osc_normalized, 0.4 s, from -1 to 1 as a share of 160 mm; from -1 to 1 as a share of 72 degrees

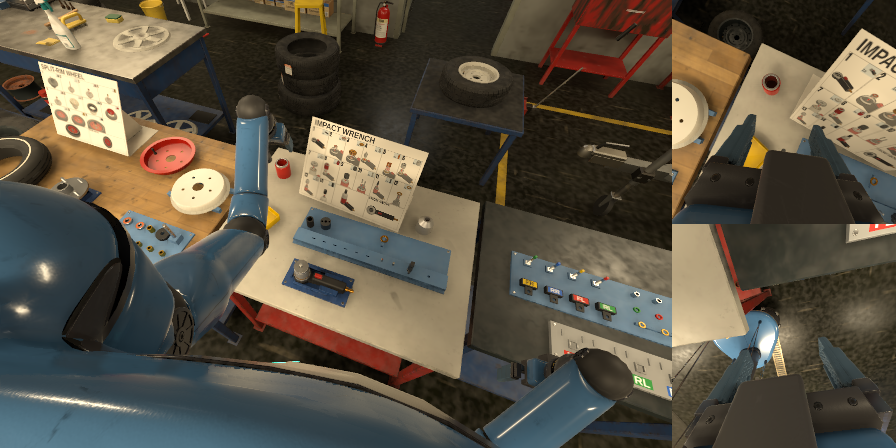R 291 -366 986, 0 0 -100, 0 -100 0, 94. L 696 452 1116, 46 10 -88, 23 -97 0, 76. Base. Camera 90 36 1733, 52 18 -83, 34 -94 1

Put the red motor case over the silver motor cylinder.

[0.000, 0.000, 0.000, 0.000, 0.000, 0.000, -1.00, 0.483, 0.316, 0.184, 0.027, -0.086, 0.095, -0.63, 0.000, 0.000, 0.000]
